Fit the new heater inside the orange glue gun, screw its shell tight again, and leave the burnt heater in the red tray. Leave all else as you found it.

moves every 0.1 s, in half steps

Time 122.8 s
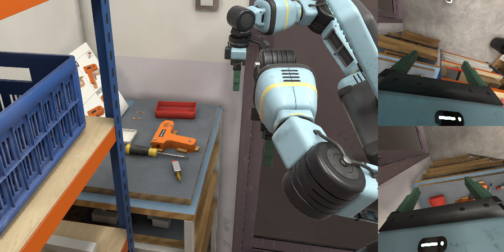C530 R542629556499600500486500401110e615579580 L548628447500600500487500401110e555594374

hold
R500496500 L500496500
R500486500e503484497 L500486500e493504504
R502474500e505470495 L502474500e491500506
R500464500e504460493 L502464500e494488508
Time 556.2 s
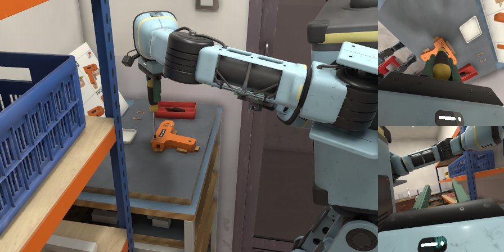C530 R540611493454458422414498551052e637662543 L474627517501600501459499591029e501569445

L499504494500614498500
L497504495500616498500
L497504495500616500500e500502500
L497504495500616500500
L495504497500614500500
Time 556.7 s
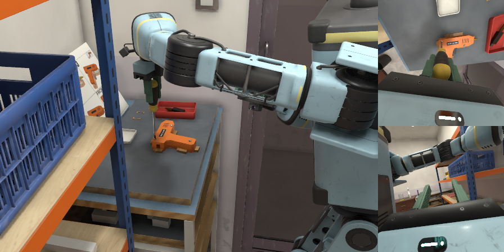C530 R540611493454458422414498551052e638662543 L474627516502600500553499585029e501570445

L493504498498614500500
L494504499498614500500
L494504499500616500500
L494504501500616500500
L495504503500616500500
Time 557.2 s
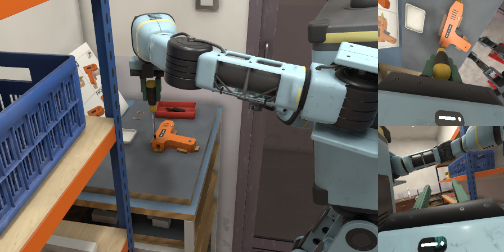C530 R540611493454458422414499551052e638662543 L472627516500600499598499481029e501572446

L495504503500614500500
L495504505500616500500
L497504505500616500500
L499504506500614500500
L499504506500616500500
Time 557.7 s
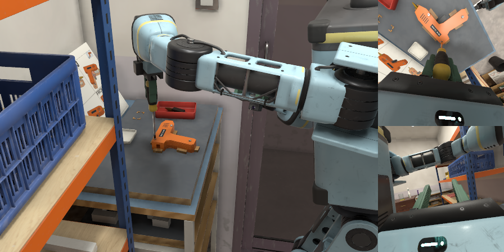C530 R540611493454458422414499551052e638662543 L471627517499600499529500404029e501573447

L501504506500616500500
L501504506500616500500
L503504503500614500500
L503504503500608500500
L502504501500566500500
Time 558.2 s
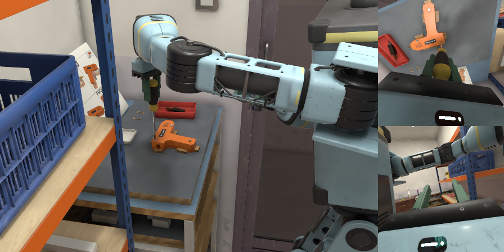C530 R540611493454458422414498551052e638662543 L472627518499600501437500423029e501574447

L500504502500522500500
L500504500500504500500
hold
L500502500
L500496500500494500500
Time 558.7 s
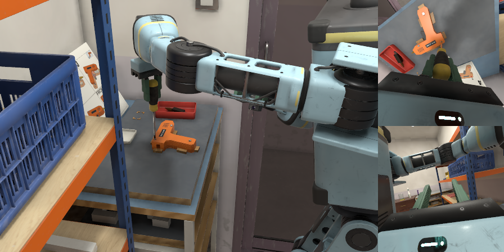C530 R540611493454458422414498551052e638662543 L472627518499600501423500437029e501574447

L498490500500480500500
L498488499500444500500
L498494499500406500500e503488503
L497500497500390500500
L497500497500388502500
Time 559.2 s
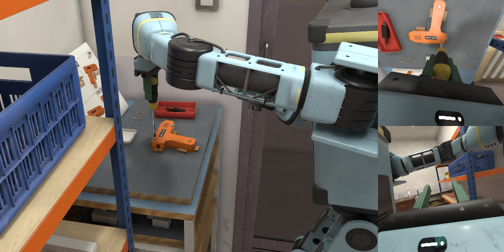C530 R540611493454458422414498551052e637662543 L472626518499600500474500403029e502572447

L497500495500386500500
L499500494500386500500
L501500494500386500500
L501500496500386502500
L503498495500388502500
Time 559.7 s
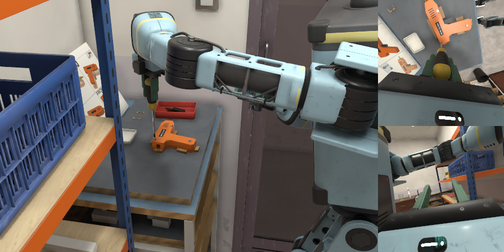C530 R540611493454458422414498551052e638662543 L471626517499600499573500432029e502571446

L503500495500388500500
L503500497500386500500
L505500497500386500500e500490498
L506500499500386500500
L506500499500386500500
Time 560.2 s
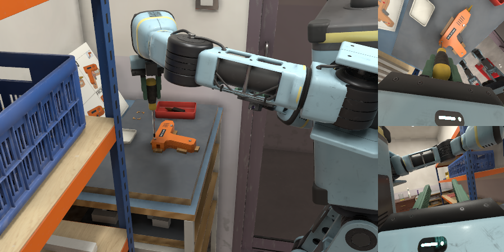C530 R540611493454458422414498551052e637662543 L473625516501600499595499532029e501570445

L506502501500388500500
L505500503499386502500
L505498503498386500500
L505498505500388500500
L501500506500386502500
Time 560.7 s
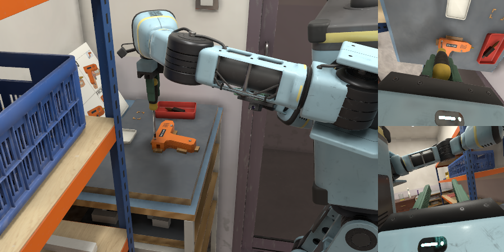C530 R540611493454458422414499551052e638662543 L474626517502600500517499599029e501569445

L501500504500386502500
L501500506500386500500
L499502504500394500500e501488504
L499508504500434500500
L500512500500484500500
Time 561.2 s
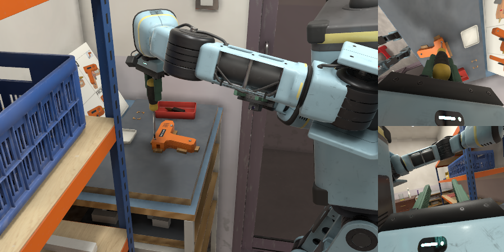C530 R540611493454458422414499551052e637663543 L474627518501600501431500572029e502567446

L501508498500544500500
L501504494500592500500
L501504494500612498500
L499504494500616498500
L497504495500616498500
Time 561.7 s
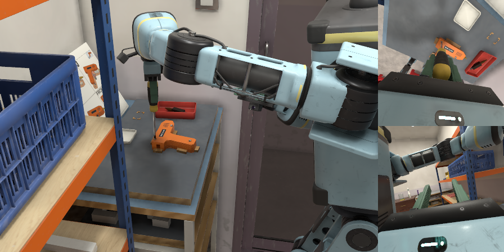C530 R540611493454458422414499551052e637662543 L474627517501600501490499600029e501569445

L497504495500616498500
L495504495500618500500
L495504497500616500500
L493504498500618500500
L494504499500618500500
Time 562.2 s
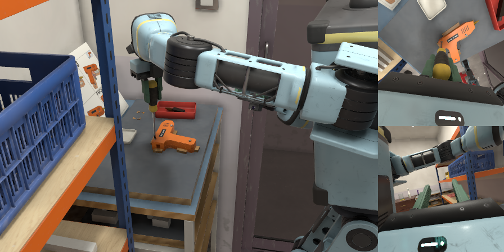C530 R540611493454458422414499551052e637662543 L473627516501600499589499545029e501571445

L494504501500616500500
L494504501500616500500
L495504503500616500500
L495504503500616500500
L495504505500616500500
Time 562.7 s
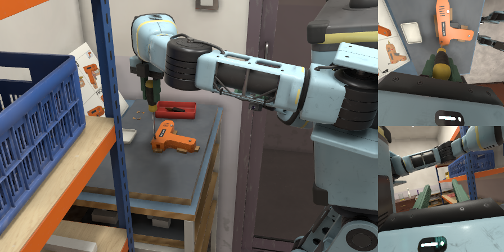C530 R540611493454458422414498551052e637662543 L472627516500600499587500451029e501572446

L497504505500616500500
L499504506500616500500e503498503
L499504506500616500500
L501504506500618500500
L501504506500616500500
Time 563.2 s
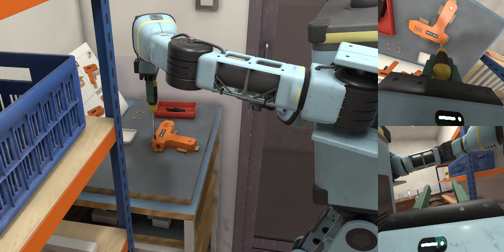C530 R540611493454458422414498551052e638662543 L472627518498600500486500401029e502573447

L503504503500616500500
L503504503500608500500
L502504501500566500500
L500504502500524500500
hold
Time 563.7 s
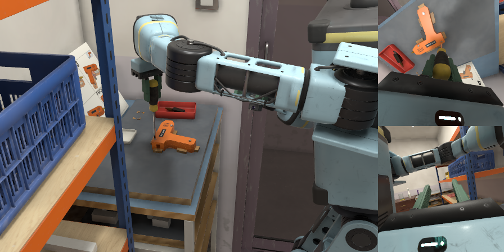C530 R540611493454458422414498551052e638662543 L472627519499600501423499436029e501573447

hold
L500496500500494500500
L498490500500482500500
L498488499500444500500
L497494497500406500500
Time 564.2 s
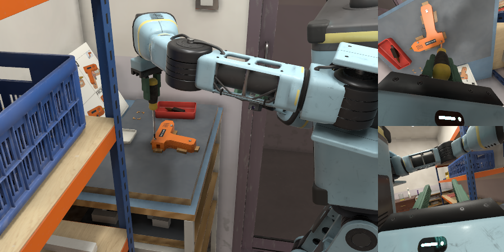C530 R540611493454458422414498551052e637662543 L472626518499600500437499422029e502572447

L497500497500390502500
L497500497500388502500
L497500495500388500500
L498500492500386500500
L501500494500386502500
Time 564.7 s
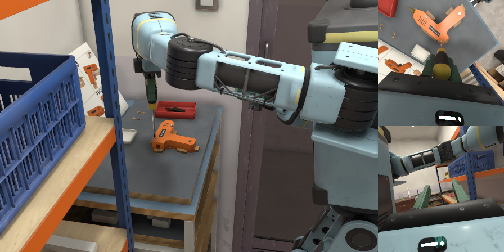C530 R540611493454458422414498551052e637662543 L471626517499600499538499408029e502572447

L501500496500388502500e499490496
L503500495500386500500
L503498495500386500500
L505500497500386500500
L505500497500386502500
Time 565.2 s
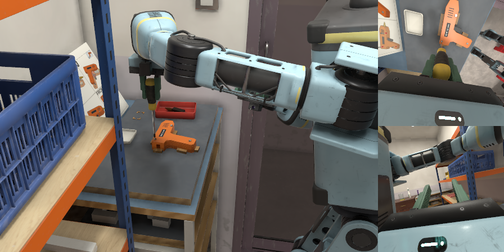C530 R540611493454458422414498551052e637662543 L472626516501600498599499489029e501570446

L506500499500386502500
L504500501500386500500
L504500501500388500500
L505500503500386500500
L505500503500386502500e502488500
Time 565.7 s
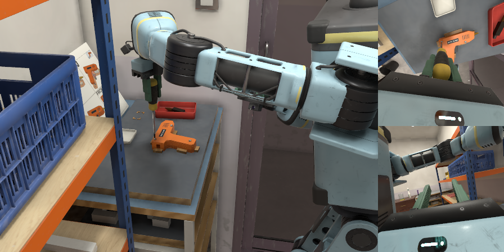C530 R540611493454458422414498551052e637662543 L473626516502600500556499583029e501570445

L505500503500386502500
L503498505500388500500
L501502506500388500500
L499500506500386500500
L499500504500394500500
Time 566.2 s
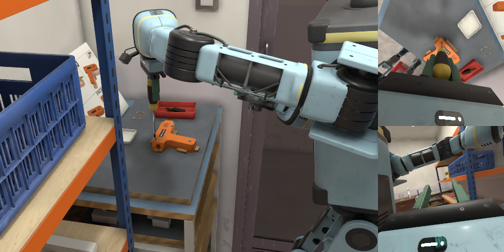C530 R540611493454458422414499551052e638662543 L474626517501600501464499593029e502567445

L500506502500434500500
L500512500500486500500
L500510498500546500500
L501504496500592500500
L501504494500612500500
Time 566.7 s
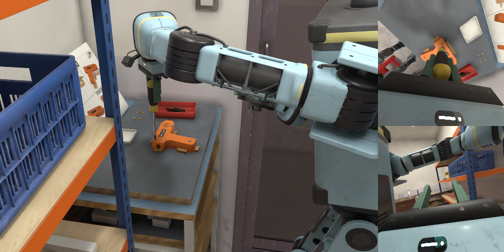C530 R540611493454458422414498551052e638662543 L474627517501600501459499591029e502568445

L499504494500616498500
L497504495500616498500
L497504495500616500500
L495504495500616500500
L495504497500616500500
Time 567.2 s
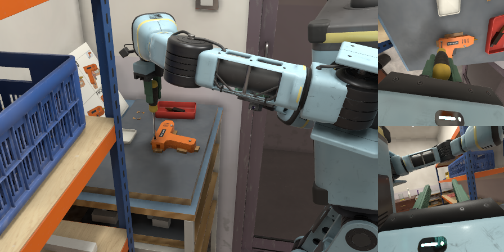C530 R540611493454458422414499551052e638662543 L474627516502600500561499579029e501570445

L493504498500618500500
L494504499500618500500
L494504501500616500500e501500506
L494504501500618500500
L495504503500618500500
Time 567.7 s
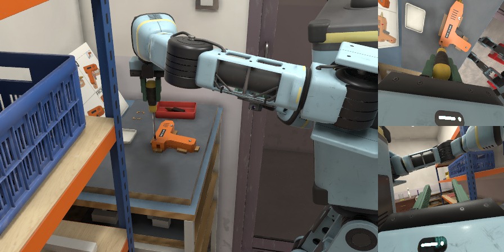C530 R540611493454458422414498551052e638662543 L472627516501600499600499492029e501571446

L495504503500616500500
L495504505500616500500
L497504505500616500500
L499504506500616500500
L499504506500618500500
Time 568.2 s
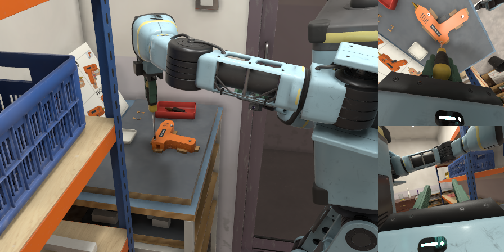C530 R540611493454458422414499551052e638662543 L471627517499600499529500404029e502572447

L501504506500616500500
L503504505500616500500
L503504503500616500500
L503504503500608498500
L502504501500568500500
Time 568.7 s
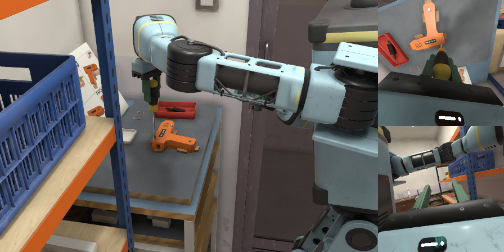C530 R540611493454458422414498551052e638662543 L472627518499600501431500428029e502574447

L502504501500526500500
L500504500500506500500
hold
L500502500500500500500
L500496500500494500500
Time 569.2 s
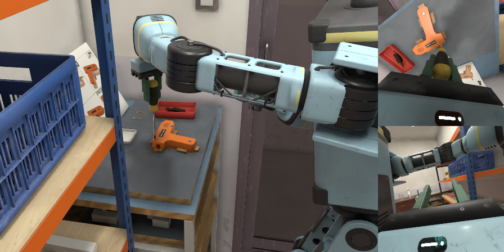C530 R540611493454458422414499551052e638662543 L472627519499600501423499436029e501574447

L498490500500482500500
L498488499500446500500
L497494497500408500500
L497500497500390500500
L497500497500386502500e500490500
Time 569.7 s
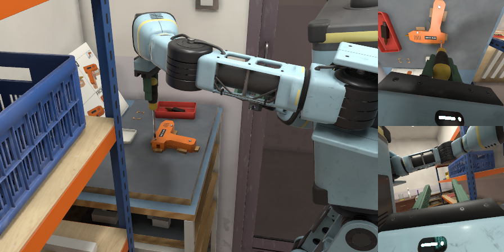C530 R540611493454458422414498551052e638662543 L472626518499600500475500403029e502573447

L497500495500388502500
L499500494500388500500
L501500494500386500500
L501500496500386500500
L503500495500386500500
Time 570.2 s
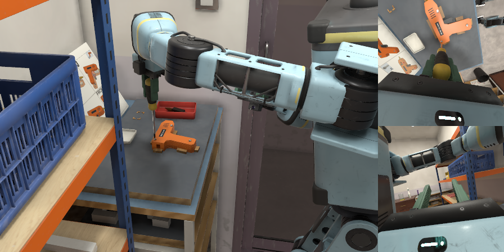C530 R540611493454458422414498551052e637662543 L471626517500600499573499432029e502571447

L503500495500386502500
L505500495500386502500
L505500497500388500500
L506500499500388500500
L506500501500386500500e500488500
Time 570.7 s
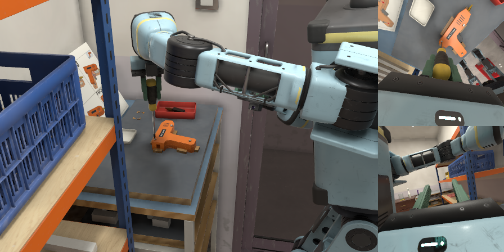C530 R540611493454458422414498551052e637662543 L473626516501600499595499532029e501570445

L504500501500386500500
L505500503500386502500
L505500503500386500500
L503500503500386500500
L501500506498388500500
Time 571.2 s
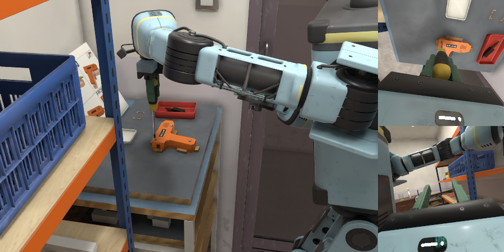C530 R540611493454458422414498551052e637662543 L474626516502600501516499599029e501568445

L503500505498386500500
L501498506500388502500
L499500504500394502500
L499506502500434500500
L500514500500482500500
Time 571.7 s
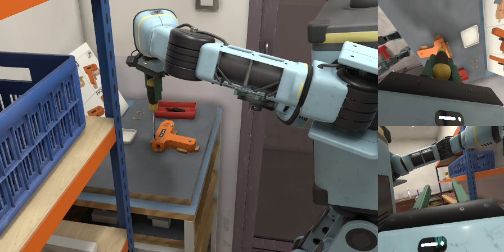C530 R540611493454458422414498551052e637662543 L474626518501600501431499573029e502567446

L501512498500536500500
L501504496500576500500
L499504494500592498500
L499504494500594498500
L499504494500594500500
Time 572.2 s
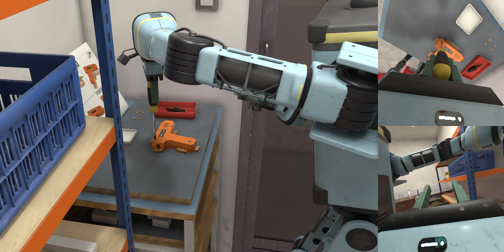C530 R540611493454458422414499551052e638662543 L474627517502600501487499599029e501569445

L499504496500596500500
L497504497500596500500
L495504497498588500500
L498504499500556500500
L498504499500520500500
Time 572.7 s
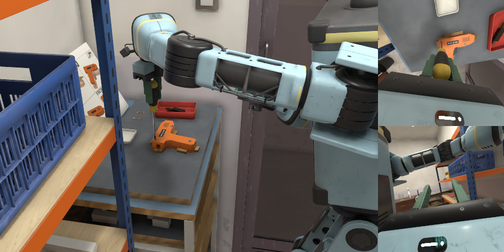C530 R540611493454458422414499551052e638662543 L474627516502600500559499580029e501570445

hold
hold
L500504500498526500500
L498506499498552500500
L498506499500560500500e500498502
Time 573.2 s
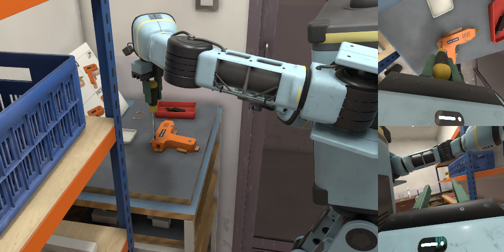C530 R540611493454458422414499551052e638662543 L473627516501600499571499571029e501571445

L496506499500560500500
L496506499500562500500
L496506499500562500500
L496506499500562500500
L496506501500562500500
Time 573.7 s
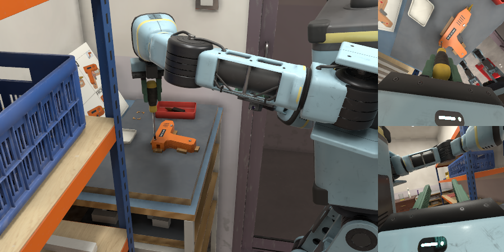C530 R540611493454458422414499551052e638662543 L473628516501600499599499516029e501571445

L496506501500560500500
L496506501500562500500
L496506501500562500500
L497506503498562500500
L497506503498562500500
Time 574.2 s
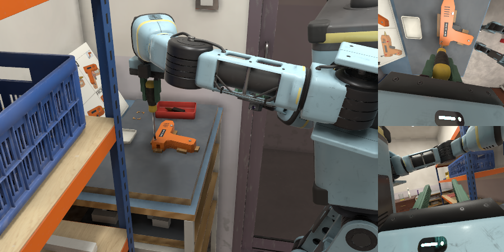C530 R541611493454458422414498551052e638662543 L472628516500600498592499460029e501571446

L497506503500560500500
L498506500500546500500
L498506500500530500500
L498506500500524500500
L498506500500524500500
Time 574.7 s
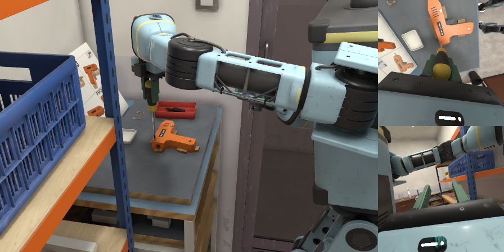C530 R541611493454458422414498551052e638662543 L471628517500600499572499430029e502572447

L500500500500500500500
hold
hold
hold
hold
L500478500500498500500
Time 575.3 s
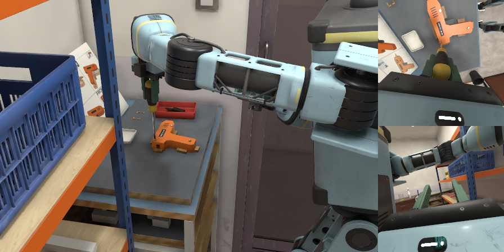C530 R540611493454458422414498551052e637662543 L471628517500600499572499430029e501572447

L505456497500494500500
L523450484499480502500
L544460469495462505500
L561468456494448508500
L570478452494440510500
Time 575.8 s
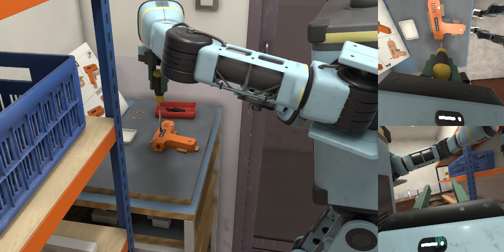C530 R540611493454458422414498551052e637662543 L480616511496600496587501451029e500564438

L572484449494436510500
L572484449496436509500
L574482451497436511500
L574482451497436513500e506464468
L574482449498436515500e509460471
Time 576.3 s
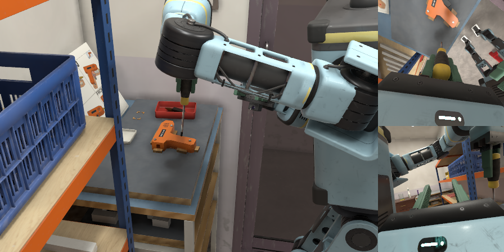C530 R540611493454458422414498551052e638662543 L500612497490599489599511510029e500556427

L572482449499436515500e509464477
L572484449499436515500e510464481
L572482451500438516500
L572478451502438518500
L569482454502440516500
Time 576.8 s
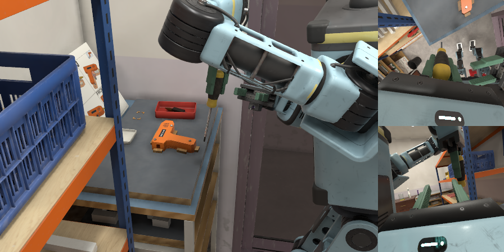C530 R540611493454458422414498551052e637662543 L520607483484597482574524563029e503546422

L555488464501452512500
L537492476502468510500
L520494489501484506500
L505498497
hold
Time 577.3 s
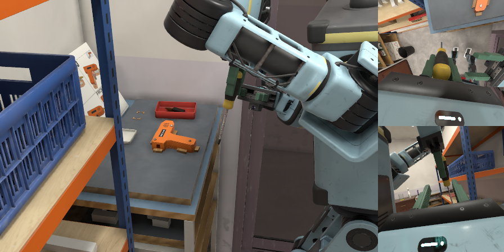C530 R540611493454458422414498551052e637662543 L529605478482596479553528580029e506540421

hold
hold
B498504505
B494510513
B489516522
